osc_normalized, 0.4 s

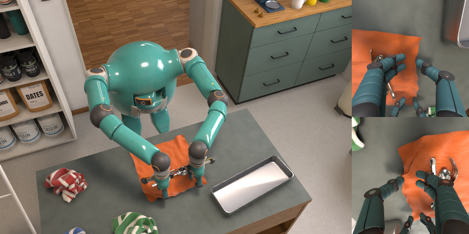R 637 -86 898, -3 0 -100, -100 7 3, 24, tips 0 -22 144, 12 19 147, -12 19 147. L 633 62 896, -3 0 -100, 100 0 -3, 20, tips 0 20 145, 12 -18 146, -12 -17 147. Base. Camera 1252 -234 2101, -62 21 -76, 33 94 -1

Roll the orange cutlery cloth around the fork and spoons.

[0.058, 0.073, -0.012, 0.006, -0.009, 0.064, 0.47, 0.000, 0.011, 0.001, 0.000, -0.009, -0.008, 0.000, -0.012, -0.007, -0.010, 0.048, -0.008, 0.006, -0.020, 0.000, 0.49, 0.000, -0.009, 0.000, 0.000, 0.000, 0.000, 0.000, 0.000, 0.000, 0.000, 0.000, 0.000]
